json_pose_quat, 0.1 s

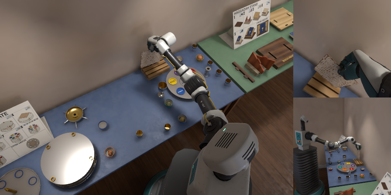R 487 -744 235, 12 -8 -99, 81 -57 15, 0, tips 16 39 124, 20 55 125, 4 52 125, -12 51 121, -28 50 109. Base. Camera 212 237 1268, 15 -50 -85, -95 -32 2
{"arm": {"position": [0.487, -0.744, 0.235], "rotation": [0.064, 0.885, 0.459, 0.037], "gripper": 0.000, "thumb": [0.016, 0.039, 0.124], "index": [0.020, 0.055, 0.125], "middle": [0.004, 0.052, 0.125], "ring": [-0.012, 0.051, 0.121], "little": [-0.028, 0.050, 0.109]}, "base": [0.000, 0.000, 0.000]}

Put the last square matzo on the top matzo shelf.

{"arm": {"position": [0.516, -0.701, 0.235], "rotation": [0.059, 0.858, 0.509, 0.044], "thumb": [0.016, 0.053, 0.119], "index": [0.020, 0.049, 0.123], "middle": [0.005, 0.048, 0.123], "ring": [-0.012, 0.052, 0.121]}}
